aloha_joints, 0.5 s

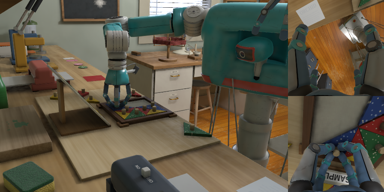R joints 48 73 -49 111 82 -89 9, 414 -366 37, -1 -1 -100, 80 60 -1, 14, tips 0 -13 122, 14 0 122, 0 15 122, -14 0 122. L joints 108 50 -67 95 -65 103 -17, 413 126 316, 0 0 -100, 0 -100 0, 126, tips 0 73 123, 73 0 123, 0 -73 123, -73 0 123. Torso joints 461. Base. Camera 1102 227 368, -78 -54 -31, -58 81 3
[1.885, 0.868, -1.173, 1.664, -1.130, 1.797, -0.291, 1.00, 0.000, 0.073, 0.123, 0.073, 0.000, 0.123, 0.000, -0.073, 0.123, -0.073, 0.000, 0.123, 0.833, 1.278, -0.856, 1.937, 1.427, -1.551, 0.150, 0.11, 0.000, -0.013, 0.122, 0.014, 0.000, 0.122, 0.000, 0.015, 0.122, -0.014, 0.000, 0.122, 0.461, 0.000, 0.000, 0.000]

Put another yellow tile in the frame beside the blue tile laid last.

[1.886, 0.868, -1.173, 1.663, -1.130, 1.797, -0.291, 1.00, 0.000, 0.073, 0.123, 0.073, 0.000, 0.123, 0.000, -0.073, 0.123, -0.073, 0.000, 0.123, 0.864, 1.348, -0.807, 1.906, 1.508, -1.594, 0.093, 0.19, 0.000, -0.018, 0.123, 0.018, 0.000, 0.123, 0.000, 0.019, 0.123, -0.019, 0.000, 0.123, 0.461, 0.000, 0.000, 0.000]
